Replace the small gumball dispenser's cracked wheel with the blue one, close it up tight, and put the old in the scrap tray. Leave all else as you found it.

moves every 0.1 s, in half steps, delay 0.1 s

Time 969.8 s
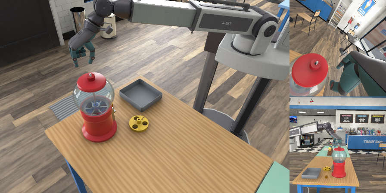C542 R440621431500600498412499452021t515520622i515575623m507536586r492531578l482532570e487574451

R482576567502516501500
R500588555502520501500
R517596540503520499500
R530602527503520499500
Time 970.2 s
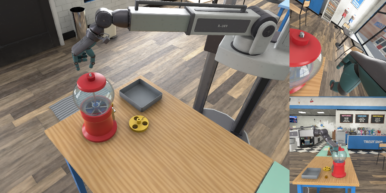C542 R438641446500600499406500466021t515520622i515575623m507536587r492531578l482532570e487592463

R537602517502518501500
R543600511502516501500
R544600510502516501500
R545600508501516498500
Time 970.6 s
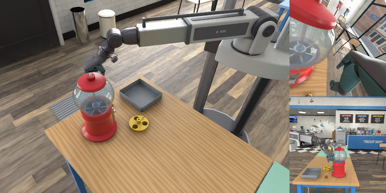C542 R446664449499600499402499479021t515520622i515575623m507536587r492531578l482532570e498612463

R546598506501516498500
R544596505502514501500
R542590506502514501500
R533572505501512498500
